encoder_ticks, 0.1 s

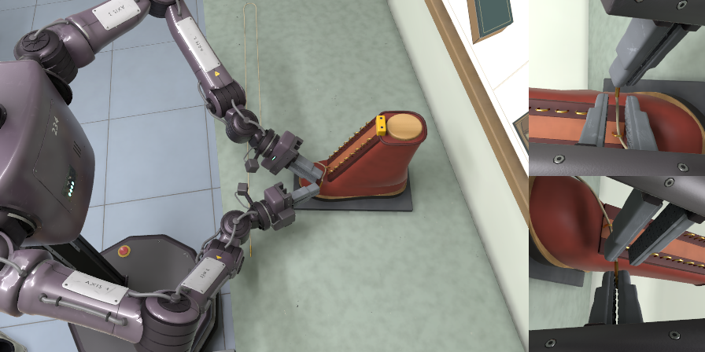R joints 79 20 -133 89 47 -41 -16, 617 44 112, 87 47 -11, 3 17 98, 2. L joints 89 46 -122 105 6 -29 16, 622 80 118, 78 -43 -45, -49 4 -87, 16. Torso joints 712. Base. Camera 565 -500 1103, -5 51 -86, 100 -3 -8
2948,2276,538,3065,2582,1580,1871,2,3059,2576,662,3242,2114,1723,2230,16,712,0,0,2048

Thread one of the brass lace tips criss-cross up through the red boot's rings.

2948,2276,538,3065,2582,1580,1872,0,3056,2568,665,3228,2113,1734,2232,12,712,0,0,2048
